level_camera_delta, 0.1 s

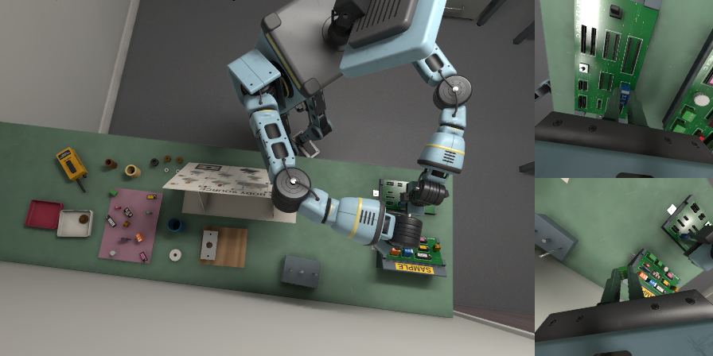R 348 1072 60, 0 100 0, 71 1 71, 13. L 509 1251 195, 1 100 -1, -12 -1 -99, 13. Base. Camera 1302, 0 97 23, 100 0 0

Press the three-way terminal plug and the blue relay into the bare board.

R502501498500500500487 L501526504502500501487 B500500500
